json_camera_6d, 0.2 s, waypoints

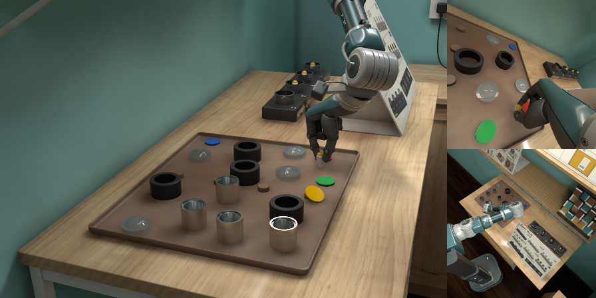R 199 8 1140, 2 92 39, -51 -33 80, 3, tips 15 33 124, 16 59 126, 7 44 66, -10 40 59, -21 40 53. Base. Camera 494, -3 -92 -39
{"arm": {"position": [0.199, 0.008, 1.140], "rotation": [-0.860, 0.218, -0.461, -0.509, -0.327, 0.796], "gripper": 0.003, "thumb": [0.015, 0.033, 0.124], "index": [0.016, 0.059, 0.126], "middle": [0.007, 0.044, 0.066], "ring": [-0.010, 0.040, 0.059], "little": [-0.021, 0.040, 0.053]}, "base": [0.000, 0.000, 0.000]}

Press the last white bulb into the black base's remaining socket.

{"arm": {"position": [0.190, -0.013, 1.144], "rotation": [-0.889, 0.194, -0.414, -0.457, -0.345, 0.820], "gripper": 0.000, "thumb": [0.016, 0.041, 0.122], "index": [0.016, 0.051, 0.124], "middle": [0.007, 0.045, 0.064], "ring": [-0.011, 0.041, 0.058], "little": [-0.021, 0.041, 0.053]}, "base": [0.000, 0.000, 0.000]}
